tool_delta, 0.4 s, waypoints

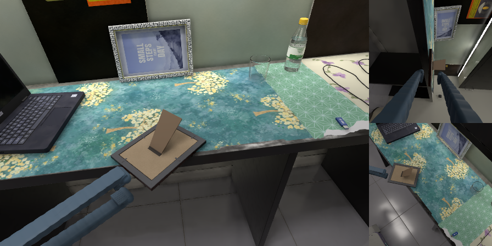R -182 467 336, 69 8 72, 12 -99 -1, 56. Camera 481, -3 63 78, 100 5 0

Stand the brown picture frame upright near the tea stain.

R496488503492508491500
